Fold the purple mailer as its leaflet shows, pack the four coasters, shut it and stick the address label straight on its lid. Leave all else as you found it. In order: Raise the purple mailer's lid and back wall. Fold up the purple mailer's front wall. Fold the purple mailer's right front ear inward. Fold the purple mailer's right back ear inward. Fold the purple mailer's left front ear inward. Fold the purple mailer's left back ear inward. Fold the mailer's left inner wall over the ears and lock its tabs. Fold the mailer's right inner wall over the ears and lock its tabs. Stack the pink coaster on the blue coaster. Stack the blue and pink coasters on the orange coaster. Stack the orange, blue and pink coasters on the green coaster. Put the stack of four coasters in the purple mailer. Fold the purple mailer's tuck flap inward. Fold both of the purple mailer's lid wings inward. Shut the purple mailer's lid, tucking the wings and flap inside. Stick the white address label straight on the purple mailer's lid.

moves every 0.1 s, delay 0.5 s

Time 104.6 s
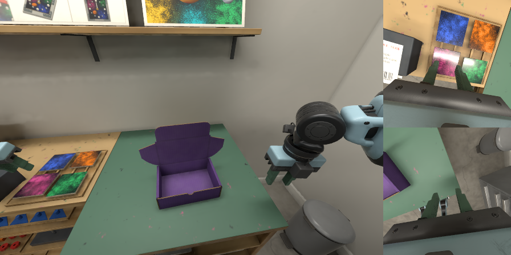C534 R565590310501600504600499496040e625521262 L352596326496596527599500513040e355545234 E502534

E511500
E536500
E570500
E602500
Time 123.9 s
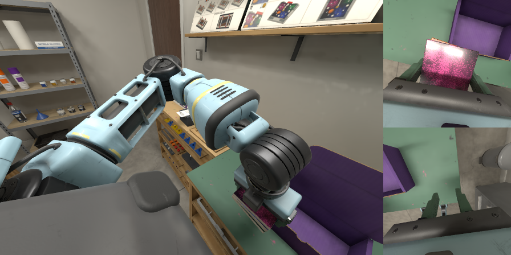C534 R605590229504600502560499420040e604521152 L543591295522596517560500420097e482522343 E553534

E477500
E448500
E415500
E385500
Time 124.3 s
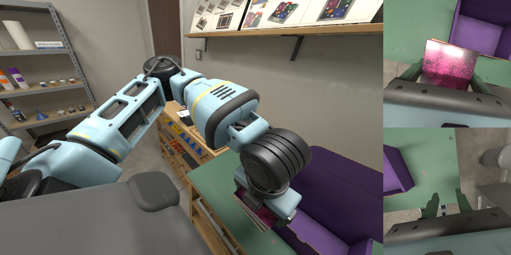C534 R605590230503600502560499420040e604521153 L543591295522596517560500420097e482522344 E553534

E364500
E355500
E358500
E375500
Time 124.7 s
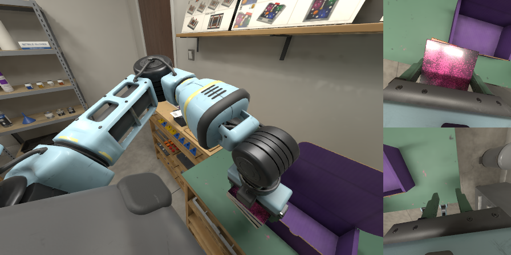C534 R604590238503600502566499425040e610521162 L537591298521596518566500425097e473522342 E548534

E401500
E436500
hold
hold
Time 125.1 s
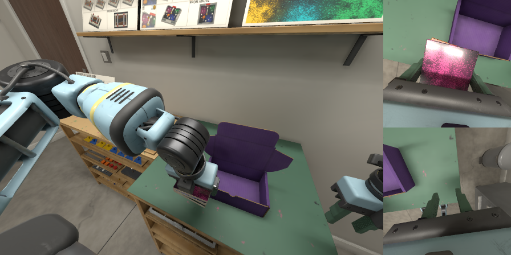C534 R584590290502600504595499470040e629521227 L496591307509596526595500469097e418522312 E518534

hold
hold
hold
hold
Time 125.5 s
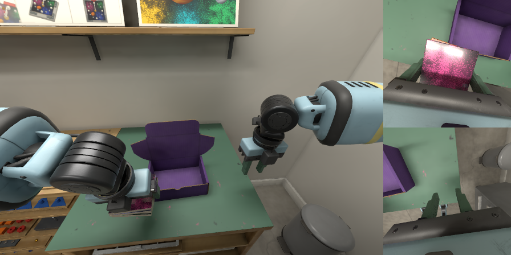C534 R547590322500600504599499516040e615521286 L461591297496596527599500516097e389522266 E491534

L511501518500498500500
L521503536500497500500
L527504544500497500500
L527504544501497500500
L526504542e533505521
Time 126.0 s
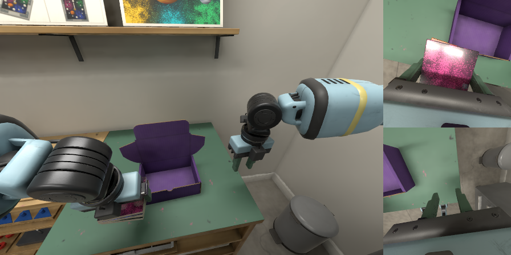C534 R543590324500600504598499521040e612521291 L458591295494596527598500521097e388522261 E488534

L525506540e533507519
L522514536e530512517
L518520529e525515514
L510514516e515510508
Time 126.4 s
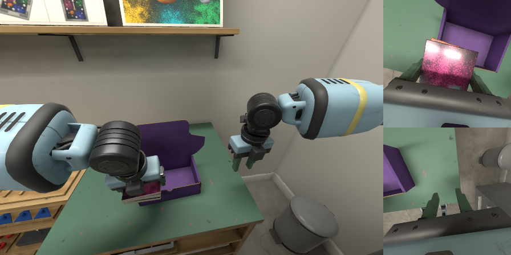C534 R543590324500600504598499521040e612521291 L466593310493596526597500525097e397524268 E488534

L504504505e505505503
Le500500500
hold
L499500500
